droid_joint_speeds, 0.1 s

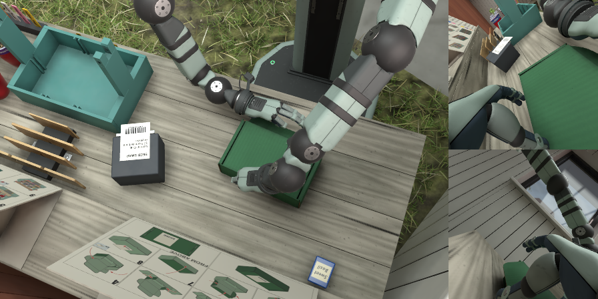R joints 79 23 29 89 -60 -16 -101, 415 33 59, 10 76 -64, 9 63 77, 81, tips 13 -5 104, 20 89 104, 5 90 106, -9 34 55. L joints 96 -2 34 45 8 -50 -76, 588 9 73, -16 13 -98, -20 97 16, 70, tips 13 2 105, 20 -81 105, 6 -80 105, -8 -33 55. Torso joints 717. Base. Camera 880 149 1111, -30 -22 -93, -36 93 -10

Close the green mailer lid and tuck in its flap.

[0.10, 0.00, 0.00, 0.09, 0.03, 0.05, 0.01, 0.00, 0.000, 0.000, 0.000, 0.000, 0.000, 0.000, 0.000, 0.000, 0.000, 0.000, 0.000, 0.000, 0.02, 0.03, -0.01, 0.03, -0.01, -0.01, -0.01, 0.14, 0.000, 0.000, 0.000, 0.000, 0.000, 0.000, 0.000, 0.000, 0.000, 0.000, 0.000, 0.000, 0.000, 0.000, 0.000, 0.00]
